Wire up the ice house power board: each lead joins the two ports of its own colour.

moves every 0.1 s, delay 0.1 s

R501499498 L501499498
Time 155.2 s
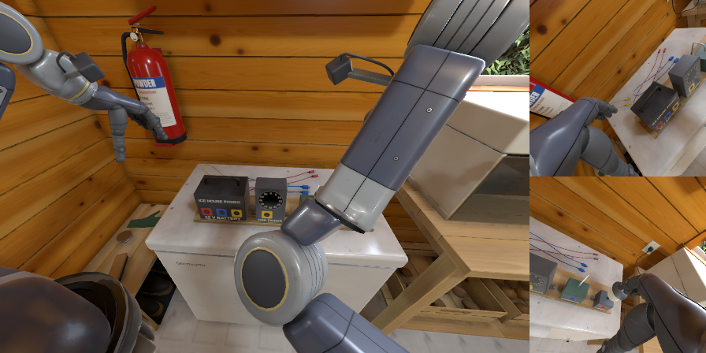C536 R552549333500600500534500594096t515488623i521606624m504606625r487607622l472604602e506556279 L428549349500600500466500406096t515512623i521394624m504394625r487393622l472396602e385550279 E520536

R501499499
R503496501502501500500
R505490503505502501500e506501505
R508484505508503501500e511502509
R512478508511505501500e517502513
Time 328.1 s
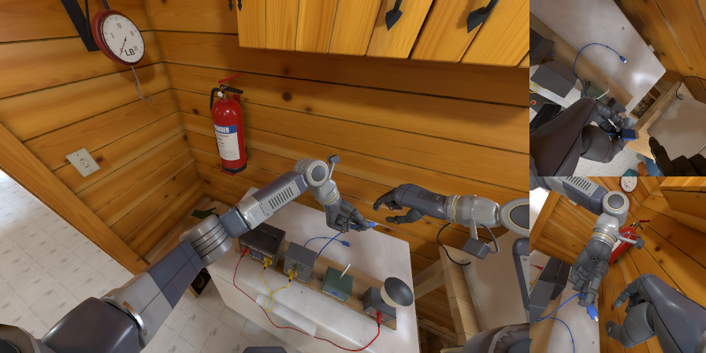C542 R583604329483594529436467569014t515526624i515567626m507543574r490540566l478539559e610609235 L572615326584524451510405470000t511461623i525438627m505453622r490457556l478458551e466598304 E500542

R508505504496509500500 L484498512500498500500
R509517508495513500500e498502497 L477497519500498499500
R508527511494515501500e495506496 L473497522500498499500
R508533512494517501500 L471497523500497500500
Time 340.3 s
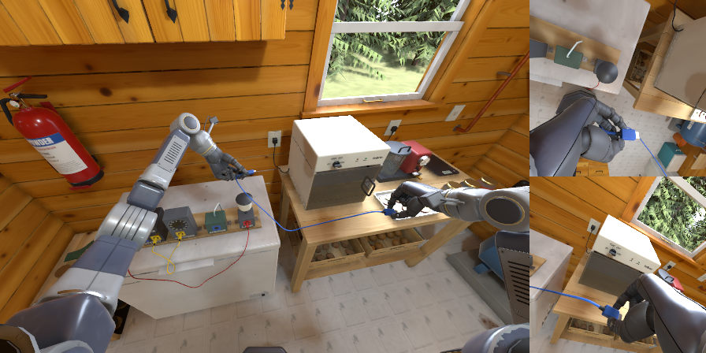C542 R591604330486598512504488599004t515533624i516559625m507545563r490542556l478542551e613608240 L483606372591529472523406475000t511460623i525438627m505453622r490457556l478458551e425589306 E500542

hold
hold
hold
hold
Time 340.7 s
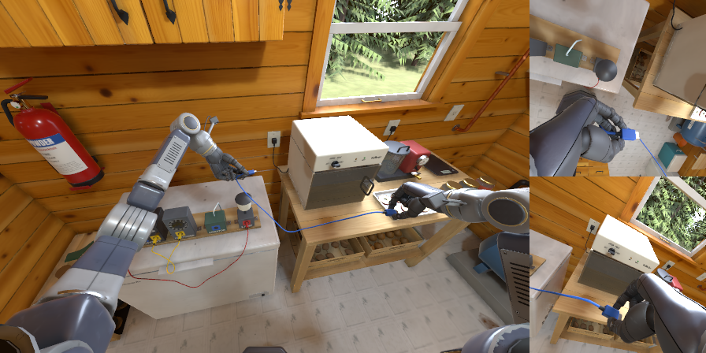C542 R590604330485598513504488599004t515533624i516559625m507545563r490542556l478542551e611608241 L483605372591530472523406475000t511460623i525438627m505453622r490457556l478458551e423590307 E500542

hold
hold
hold
hold
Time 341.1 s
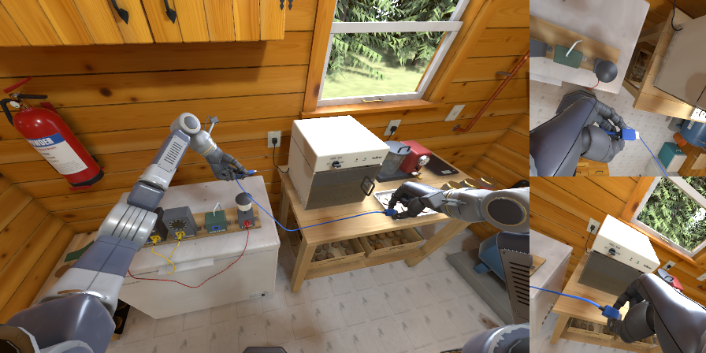C542 R591604330486598512504488599004t515533624i516559625m507545563r490542556l478542551e612608241 L483606372591530472523406475000t511460623i525438627m505453622r490457556l478458551e424590306 E500542

R500500498 L499500498
R499504499e500505501 L499505499e501504501
R499512499e501512502 L499512499e501511501
R499519499e501519501 L499519499e501518501
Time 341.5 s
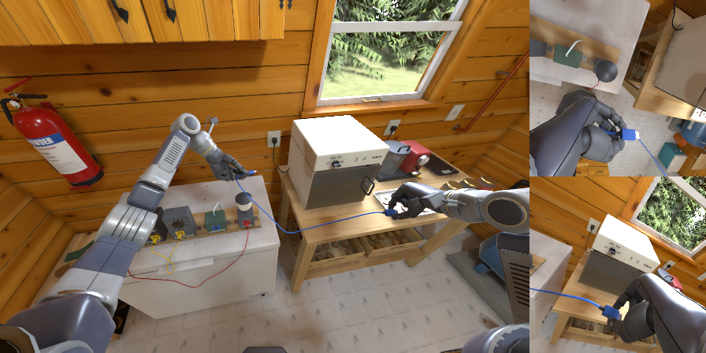C542 R591604330486598513504488599004t515533624i516559625m507545563r490542556l478542551e612608241 L483606372591530472523406475000t511460623i525438627m505453622r490457556l478458551e424589307 E500542

R499523499e499523500 L499523499e501522500
R499525499e497525500 L499526498e501523499
R499523498e498522500 L499523498e501521500
R499519498e500519501 L499519498e501519501
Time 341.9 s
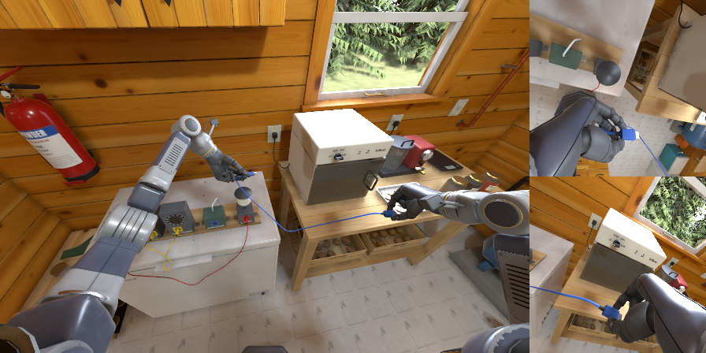C542 R590606330485598512504488599004t515533624i516559625m507545563r490542556l478542551e611608240 L483608372591530472523406475000t511460623i525438627m505453622r490457556l478458551e424589306 E500542

R499517498e501518502 L499517498e501518501
R499518499e501519502 L500518498e501518501
R500519499e500520501 L500519499e501519501
R500518499e501519502 L499519499e501518501
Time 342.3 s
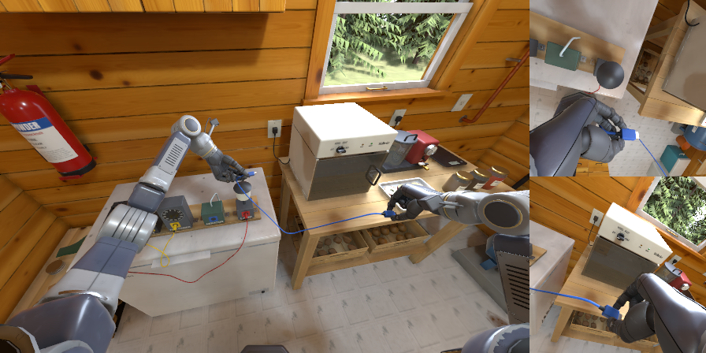C542 R590605330486598513504488599004t515533624i516559625m507545563r490542556l478542551e611609240 L483607372591530472523406475000t511460623i525438627m505453622r490457556l478458551e424589306 E500542

R499516499e502517502 L499517499e501517501
R499512499e504514503 L499512498e501515502
R499505498e504507503 L499505498e501508502
hold
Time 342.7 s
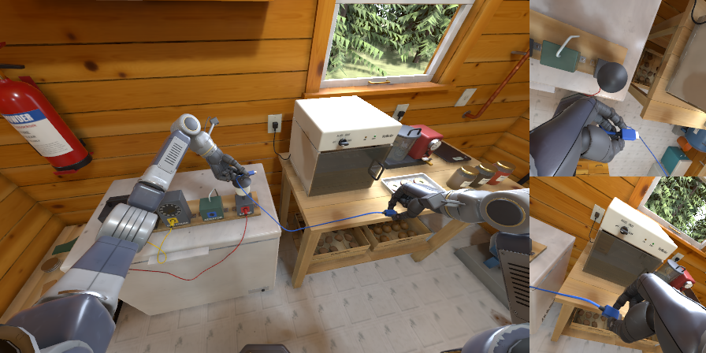C542 R591604330486598513504488599004t515533624i516559625m507545563r490542556l478542551e611608241 L483606372591530472523406475000t511460623i525438627m505453622r490457556l478458551e424589307 E500542

hold
hold
hold
hold
hold
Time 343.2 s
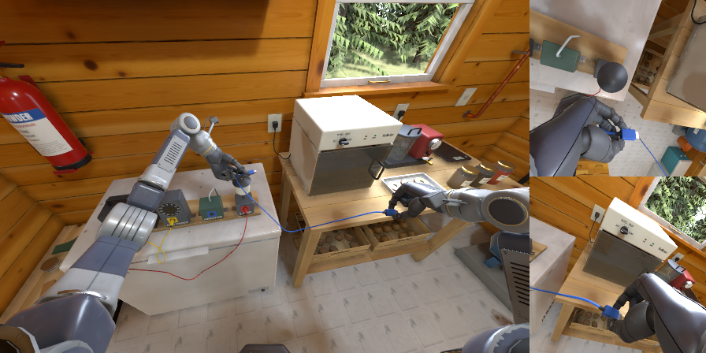C542 R591603330486598513504488599004t515533624i516559625m507545563r490542556l478542551e612608241 L483605372591530472523406475000t511460623i525438627m505453622r490457556l478458551e424590307 E500542

R499500499
R499500498 L499500497
R495504493501498500500 L498504488500498502500
R489510487503495501500 L496509477500495506500
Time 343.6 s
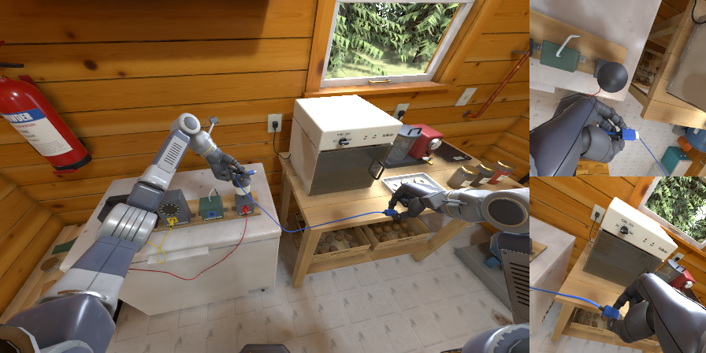C542 R590604329486598513504488599004t515533624i516559625m507545563r490542556l478542551e612608241 L483606371591530472523406475000t511460623i525438627m505453622r490457556l478458551e424590306 E500542

R482515486505491501500 L493515470501491509500
R476518490506489501500 L490518469501489511500
R473520497507488501500 L489520474500488512500
R473520504507488501500e464528500 L490520480500488513500
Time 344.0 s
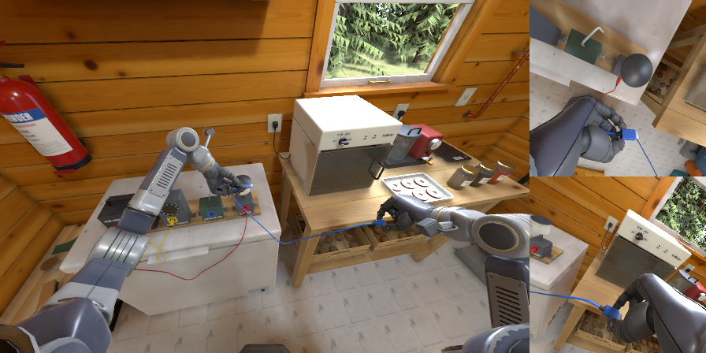C542 R582611326482597518491480598004t515533624i516559625m507545563r490542556l478542551e602618235 L480613360589543485540411479000t511460623i525438627m505453622r490457556l478458551e418601298 E500542

R473520508507488502500e461527506 L490521484501489513500
R473521509506488502500e460523507 L489520486501489513500
R473520510506488501500e465517506 L488519487500488513500
R473519511507488501500e473512503 L488519489500488512500
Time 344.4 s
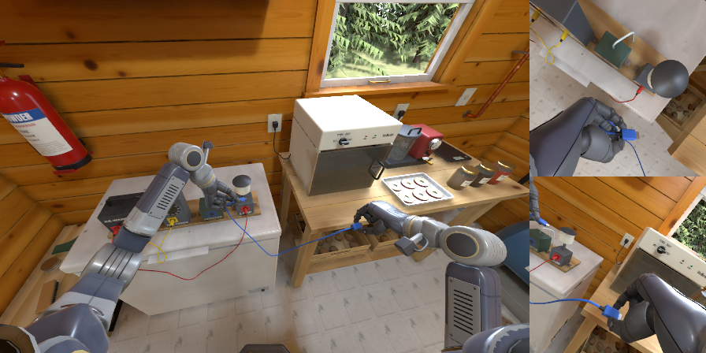C542 R570620329475594523473470592004t515533624i516559625m507545563r490542556l478542551e586629236 L475623354580560502560421487000t511460623i525438627m505453622r490457556l478458551e415607291 E500542

R472520512507488501500e480509502 L489519490501488512500
R473520513507488502500e485506502 L489519491501488513500e498504496
R473519514507488502500 L489519493500489513500e499502497
R473519515507488502500t503518493r500501500 L489520495500488513500e502503498
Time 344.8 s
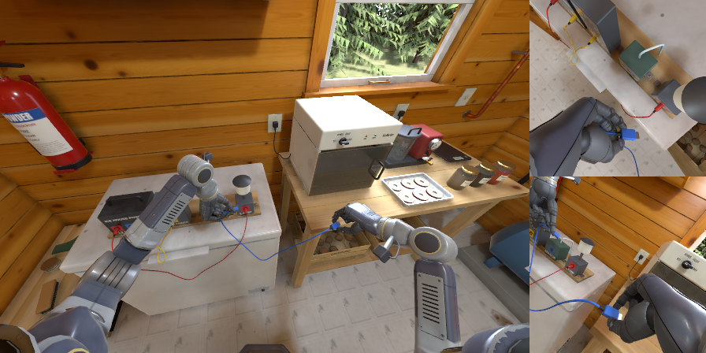C542 R558629336469591528458460582004t515533624i516559625m507545563r490542556l478542551e576633237 L470632351565574516575434499000t511460623i525438627m505453622r490457556l478458551e414610288 E500542

R472520516507488501500 L489520496501488513500e503503499
R472520516507488501500 L489519496501488513500
R473519517507488502500 L489519497500488513500
R473519518507489502500 L488520499500488513500
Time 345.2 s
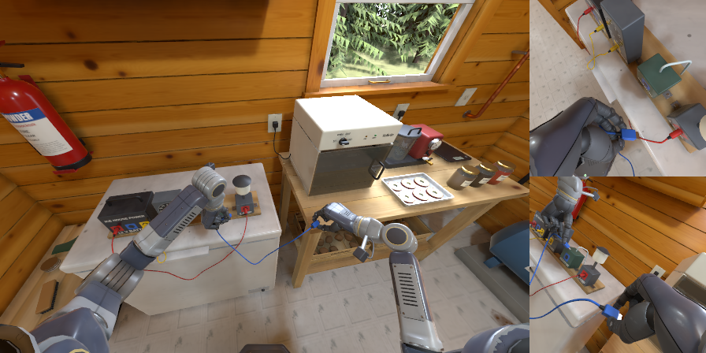C542 R545638344461587530445452568004t516533624i516559625m507545563r490543556l478542551e575634240 L464642350546585527585450514000t511460623i525438627m505453622r490457556l478458551e415612287 E500542

R473519518507489501500 L488521500501488513500
R472520518507488501500 L488520501501488513500
R472519519507488502500 L487520502501488513500
R472519519507488502500 L487521504501488512500
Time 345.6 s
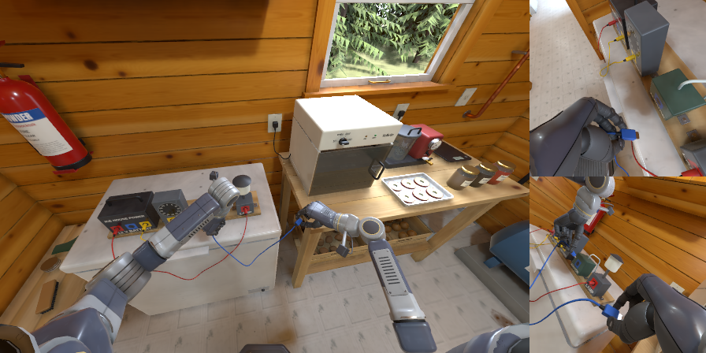C542 R532647352454583531435444551004t517533624i516559625m507545563r490543556l478542551e580632248 L457651351522591534590467530000t511460623i525438627m505453622r490457556l478458551e419613288 E500542

R471520519507488502500 L487521506500488512500e512496510
R471520519507489502500 L486521508500488513500e514494513
R473519518507490501500 L486520511501489512500
R475517516507490501500t501518494 L487519512501490510500
